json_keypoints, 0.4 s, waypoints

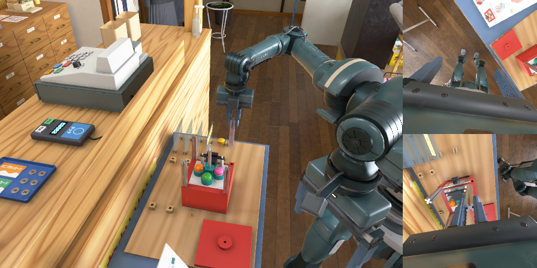R 269 -428 293, 0 1 -100, -79 61 1, 15. L 406 94 448, 0 0 -100, 0 -100 0, 110. Base. Camera 717 275 876, -34 -72 -61, -91 42 1
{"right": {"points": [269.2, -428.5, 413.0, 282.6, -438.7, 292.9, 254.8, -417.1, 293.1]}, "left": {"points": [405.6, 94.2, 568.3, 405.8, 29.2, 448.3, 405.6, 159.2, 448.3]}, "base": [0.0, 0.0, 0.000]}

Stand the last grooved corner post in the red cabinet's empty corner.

{"right": {"points": [266.2, -421.4, 367.7, 273.4, -426.3, 247.5, 257.4, -413.9, 247.8]}, "left": {"points": [405.7, 94.0, 568.3, 405.9, 29.0, 448.3, 405.7, 159.0, 448.3]}, "base": [0.0, -0.1, 0.000]}
